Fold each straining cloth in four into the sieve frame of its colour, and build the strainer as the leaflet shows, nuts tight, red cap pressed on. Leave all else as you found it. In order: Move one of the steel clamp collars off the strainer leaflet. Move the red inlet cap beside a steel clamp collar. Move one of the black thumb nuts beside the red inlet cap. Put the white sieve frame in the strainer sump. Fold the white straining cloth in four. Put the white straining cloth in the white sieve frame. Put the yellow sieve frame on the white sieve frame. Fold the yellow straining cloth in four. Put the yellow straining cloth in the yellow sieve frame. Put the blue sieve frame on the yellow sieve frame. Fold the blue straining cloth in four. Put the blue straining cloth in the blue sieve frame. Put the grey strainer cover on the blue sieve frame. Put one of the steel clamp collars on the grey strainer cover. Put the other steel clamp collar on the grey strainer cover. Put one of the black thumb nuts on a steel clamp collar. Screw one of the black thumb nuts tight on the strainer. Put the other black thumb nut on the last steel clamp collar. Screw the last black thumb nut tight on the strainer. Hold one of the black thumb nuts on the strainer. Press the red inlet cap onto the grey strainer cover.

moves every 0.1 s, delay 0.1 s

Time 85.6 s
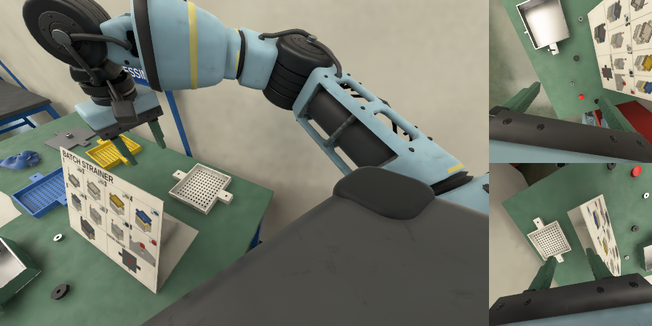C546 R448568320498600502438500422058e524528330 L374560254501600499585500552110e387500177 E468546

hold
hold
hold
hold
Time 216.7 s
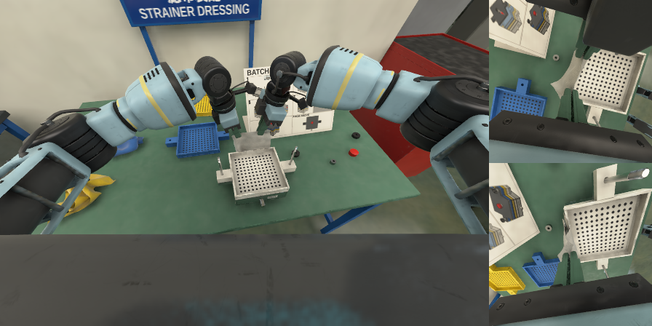C555 R516607354475597501520506402002e590548304 L497607350523597511520506402002e418564304 E500554

R504509481504500501500 L504508481504501501500
R504509482505500501500 L504510482505500501500
R503509485504500501500 L503509485505500501500
R502507488503500501500 L502507488503500501500
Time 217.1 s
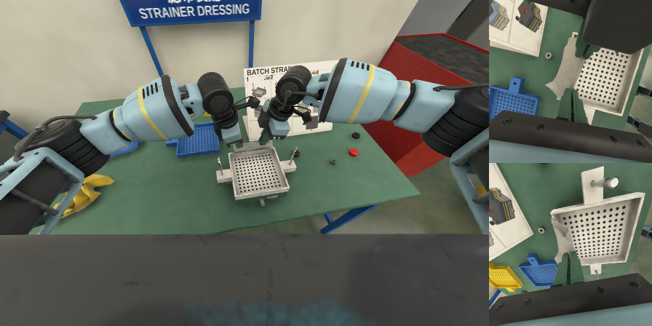C555 R517611346474596508520513403002e598549301 L498611342522596518519514403002e415567302 E500554

R502505491502500500500 L501505491502500500500
R501503494502500500500 L501503494502500500500
hold
hold
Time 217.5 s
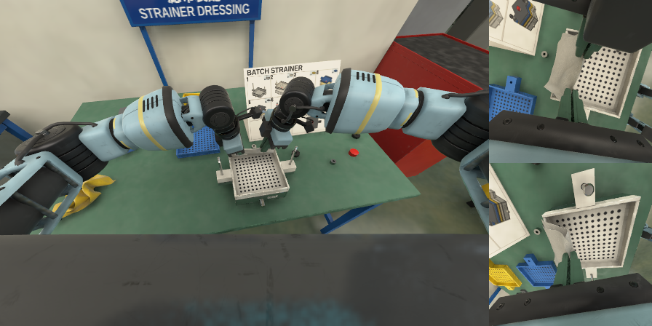C555 R518613342473596511520516403002e600550300 L499613339522595521519517403002e414568302 E500554

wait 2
R500500500
R500501499 L500501499
R500502498501500500500 L500502498
R500503496 L500503496501500500500
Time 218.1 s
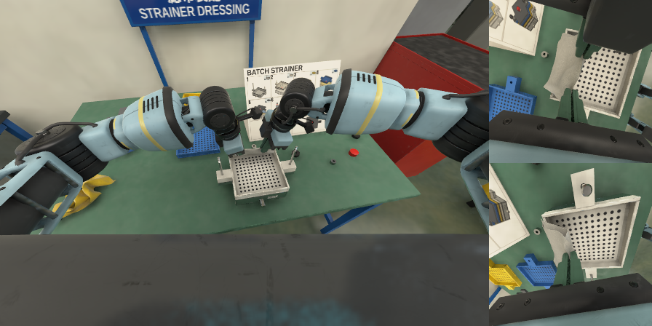C555 R518613342473596511520516403002e600550300 L499613339522595521519517403002e414568302 E500554

R501504493502500500500e504498498 L501504493502500500500
R501506491503500501500e506499497 L501506490503500501500
R501507489503500501500 L501508489503500501500
R501509487503500501500 L501509488503500500500
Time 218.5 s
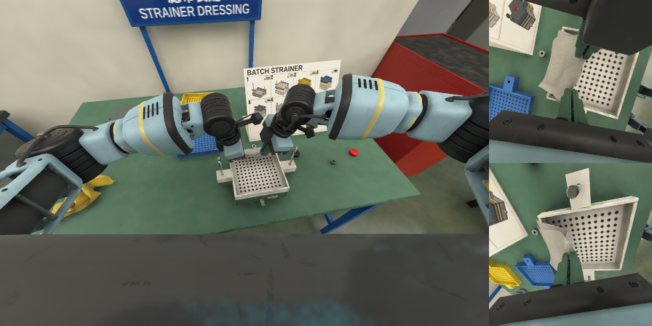C555 R518615339473595514520520404002e602550299 L499615336521595524519520404002e414569301 E500554

R501509487503500500500 L501508488503500500500
R502509487502500500500 L501508487503500501500
R502509487502500500500 L502509487502500501500
R502509487502500501500 L502509487502500500500
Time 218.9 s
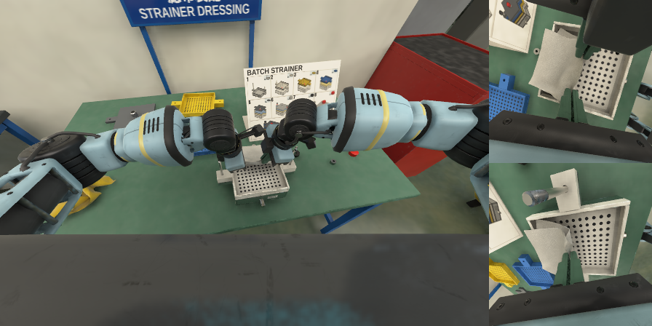C555 R519618334472594518520524405002e605551298 L500619331521594528519524405002e413572300 E500554

R502509487 L502509487
R502509487501500500500 L502509487501500500500
R502509487 L503509487
R503509487 L503509487
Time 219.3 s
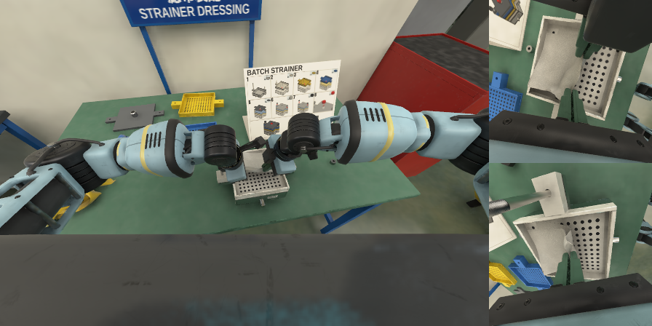C555 R520623327472594520519526405002e608555296 L501623324521593530519527405002e413576298 E500554

R503509487501500500500e504503497 L502510486
R502509487e503502498 L502509487501500501500
R502508489 L502508489
R502506492 L502506491
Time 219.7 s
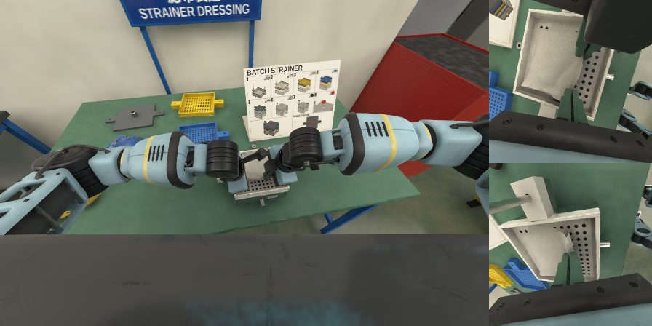C555 R521627322472594521519527406002e609556295 L502627319520593531519528406002e414579298 E500554

R501504494 L501504494
R501503496 L500503497
hold
hold
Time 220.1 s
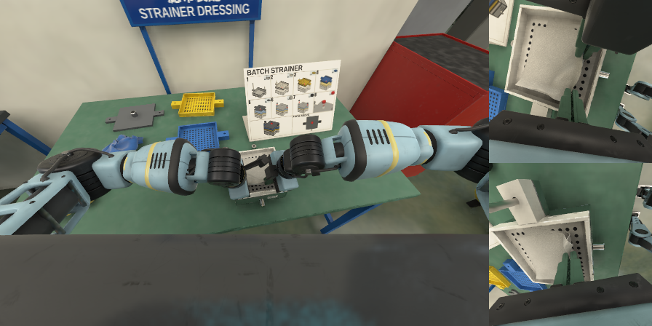C555 R521628319472594521519527406002e610557294 L502629316520593531519527406002e414580297 E500554

R500500500500500500513 L500500500500500500514
hold
hold
hold
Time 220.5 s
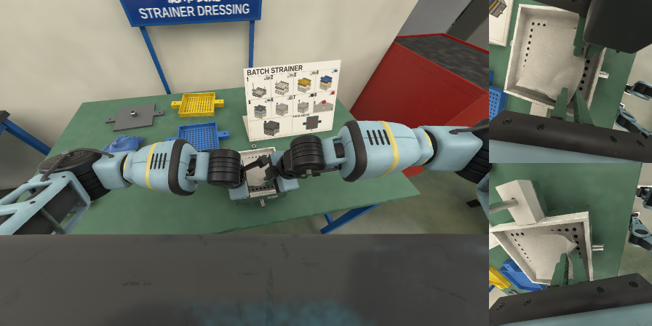C555 R521628319472594521519527406015e610557294 L502629316520593531519527406016e414580297 E500554

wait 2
R500498497 L501497497
R501494494498500500500 L502493494498500499500e500494502
R501489493497500500500 L502487492496500499500
R501484493496500499500 L501482492495500499500
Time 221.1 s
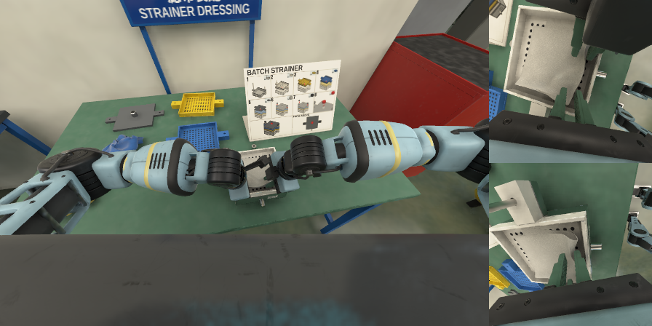C555 R521627318472594520519526405015e610556294 L502628315520593530519526405016e414579298 E500554

R501481493494500499500 L501478493494500499500
R501477496494500499500 L501474497493500499500
R501476498494500499500 L500473499493500499500
R500476501494500499500e498483502 L500473501494500499500
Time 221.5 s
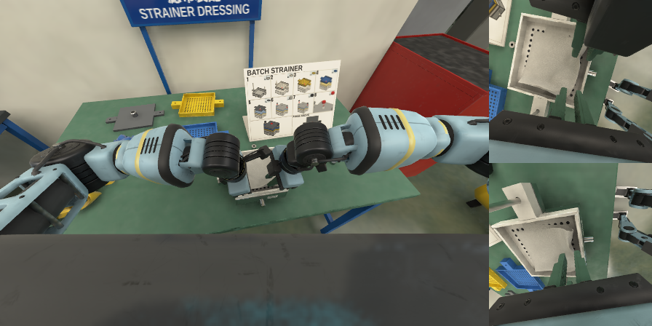C555 R522618315473596512520517404015e611551294 L503617312522595520519516403016e414573300 E500554

R500476502495500499500 L498474502495500500500
R500476502495499499500 L495475501495499500500
R504479503496497498500 L487481500495497501500
R508481506498494497500 L478487500496495503500
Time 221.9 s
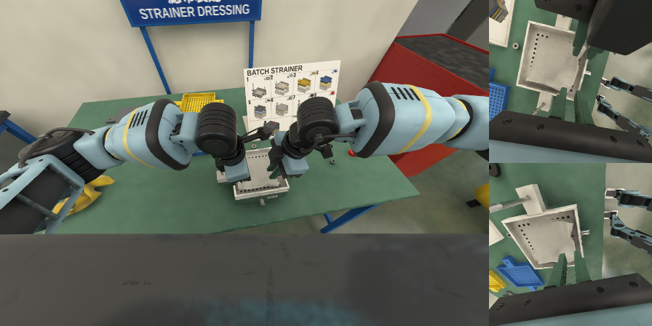C555 R522609316474597505520510403015e610546295 L502607313522596514520510402016e414569301 E500554

R513484508499490496500 L473491501497494504500
R516486510501487495500 L473492500497493504500
R518488511502486495500 L472492500496493504500
R519488511501486495500 L472492500496493504500
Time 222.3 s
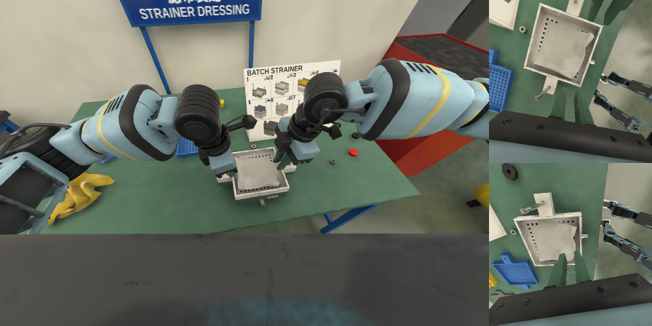C555 R527601319479598500534508406015e611542294 L491602313517598511528505404016e407566300 E500554

R519488510501487494500 L472492500497493504500
R518488511502487494500 L472492500497493504500
R518488511501486495500 L472492499497493504500
R519488511501486495500 L472492499497493504500e482488493
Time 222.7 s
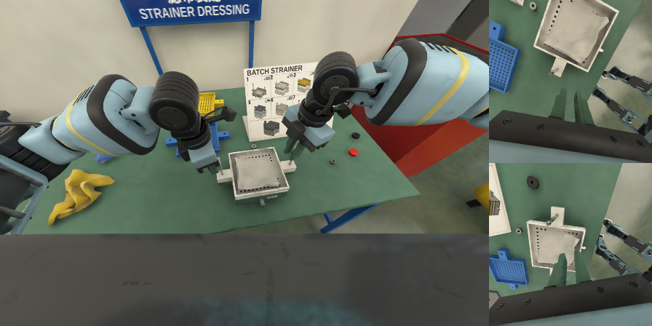C555 R535596324487599499553506416015e612539293 L479598313510599507538503407016e400563297 E500554

R519488511502486494500e502490497 L472492500497493504500e481482492
R518488510502486494500 L473492500497493504500e482480491
R515488510501488496500 L476492500497494504500e485485492
R513493507500491496500 L480495499497495503500
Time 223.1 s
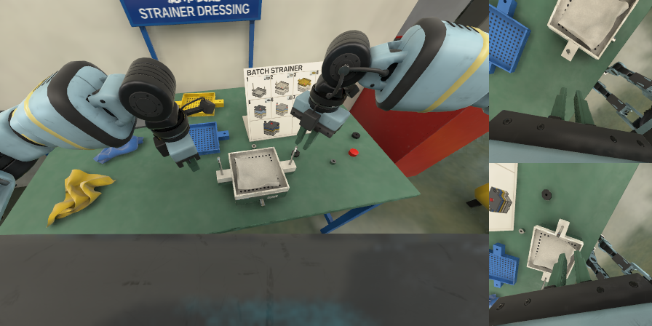C555 R544590329496600500572502431015e614534292 L465594313503600503549501413016e390555292 E500554

R510495506501494497500 L487496500498497502500
R506496504501496498500 L492496501499498501500
R503498502 L496499500
hold
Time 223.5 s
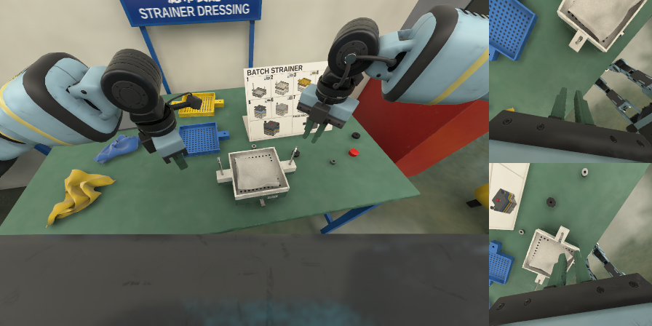C555 R548588331500600500578500437015e614533291 L460592313501600500552500415016e388554290 E500554

L500500500
hold
R500500500500499500520
R499500500500497500500
R497500501500495500500
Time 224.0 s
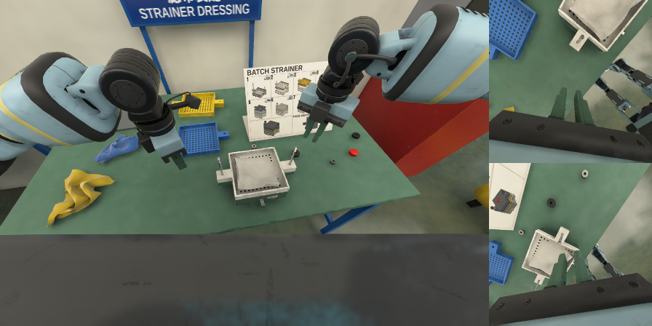C555 R548587331500600500579500438026e614533291 L460592313500600500552500415016e388554290 E500554

R496499503500492500500
R495498504500488500500
R494498504500486500500
R493498504500484500500
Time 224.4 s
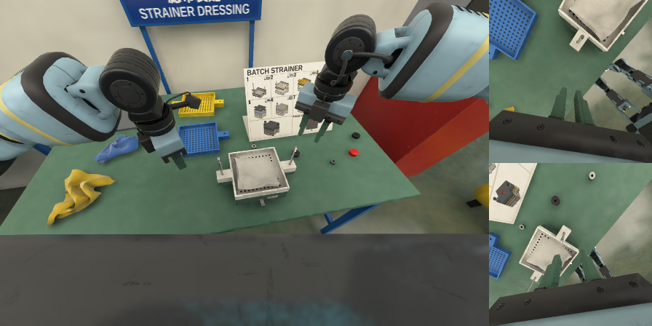C555 R546587333500600500587500450035e611533293 L460592313500600500552500415016e388554290 E500554

R492498505500483500500
R492498505501483500500
R493498505501484500500
R493498505500484500500
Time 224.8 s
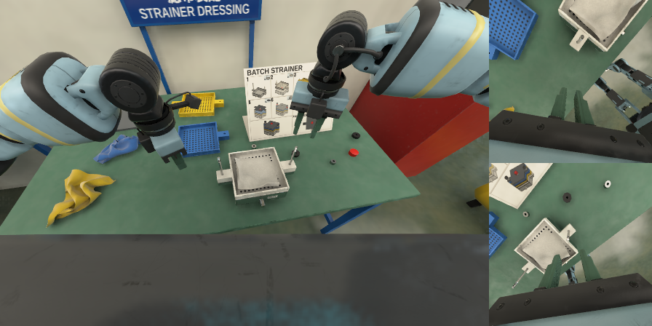C555 R543586335500600500596500474035e608534295 L460592313500600500552500415016e388554290 E500554

R493498505500483500500
R492498505500483500500
R493498505500484500500
R493498505500484500500e492497504
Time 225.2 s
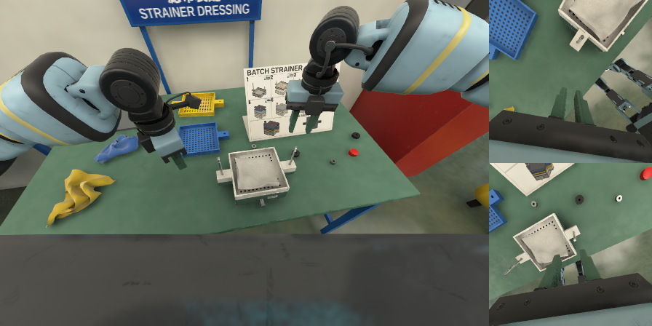C555 R540585337500600500600500499035e605534297 L460592313500600500552500415016e388554290 E500554

R493498505500483500500e492497504
R493498505500483500500e492499504
R493498505500483500500e492500504
R492498505500483500500
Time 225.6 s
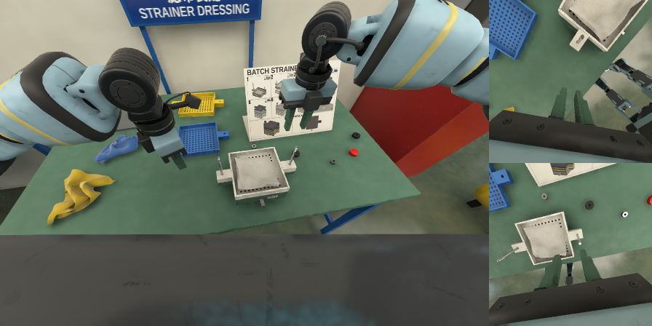C555 R537584339500600500597500524035e601533299 L460592312500600500552500415016e388554290 E500554

R492499505500484500500
R492498505500484500500
R493498505500484500500
R493498504500484500500
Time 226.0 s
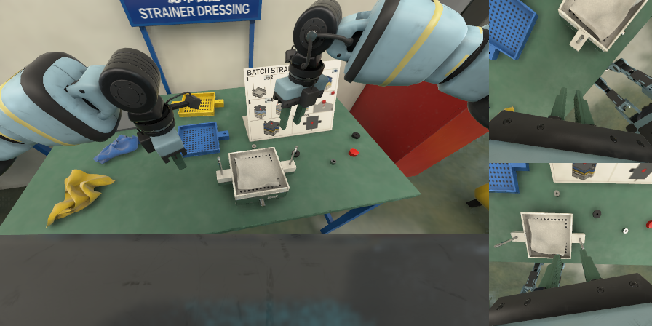C555 R533583341500600499588500547035e598533300 L460592312500600500552500415016e388554290 E500554

R494498504501486500500
R495498504501488500500
R497499502500492500500
R498500501500495500500
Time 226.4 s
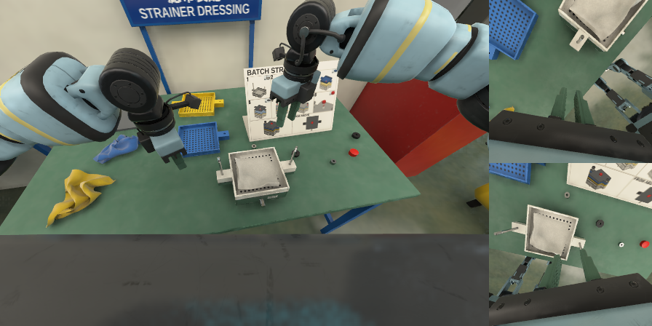C555 R531583343500600500577500564035e595533301 L460592312500600500552500415016e388554290 E500554

R499500501
hold
hold
hold
B501503504
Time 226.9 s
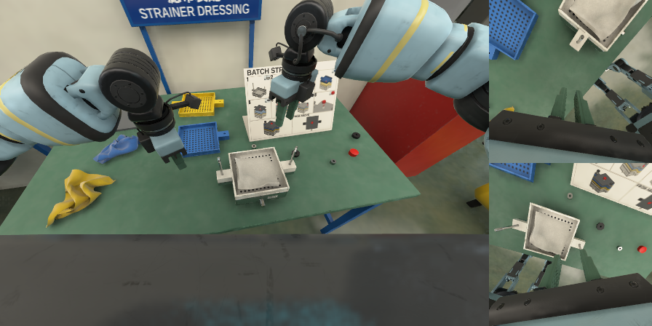C555 R530583343500600500575500566035e595534302 L460592312500600500552500415016e388554290 E500554

B502508510
B503514516
B503520523
B504525529
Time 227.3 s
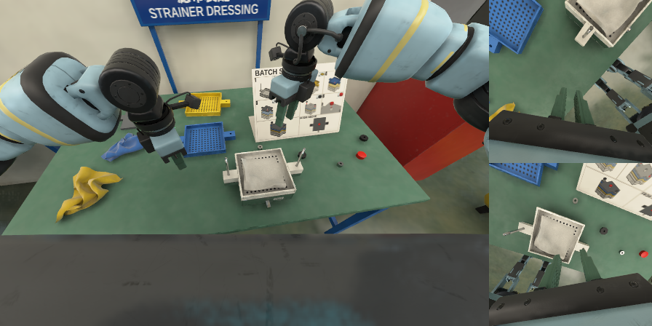C555 R530583343500600500575500566035e595533301 L460592312500600500552500415016e387554290 E500554

B505529533
B506532537
B506534540
B506535542
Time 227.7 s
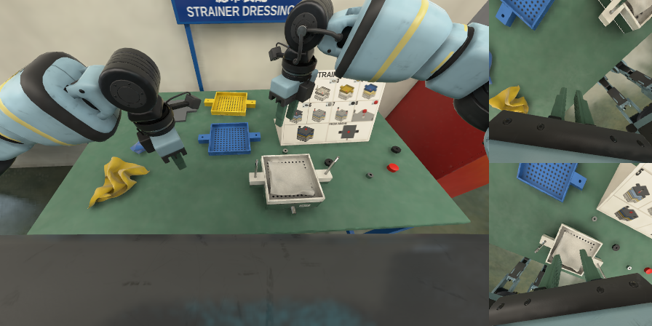C555 R530583343500600500575500566035e595533301 L460592312500600500552500415016e388554290 E500554

B506536542
B506535541
B506533539
B506531536
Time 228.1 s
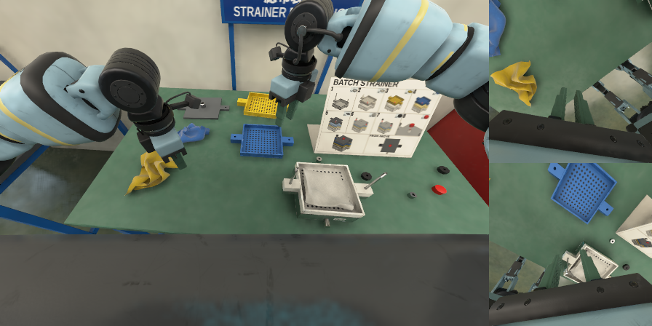C555 R531583343500600500575500566035e595533301 L460592312501600500552500415016e388554290 E500554

B505527532
B504523527
B503518521
B502512515
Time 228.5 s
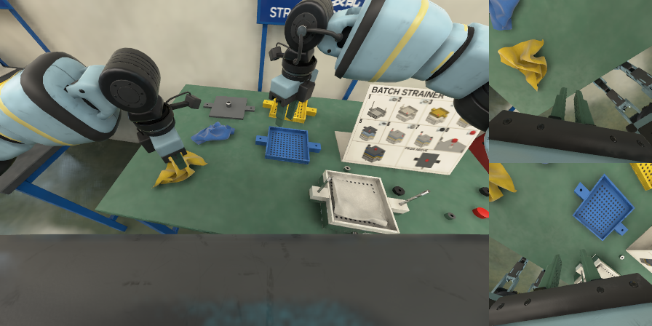C555 R531583343500600500575500566035e595533301 L460592312501600500552500415016e388554290 E500554

B502506508
B504503505
B512506512
B525512526
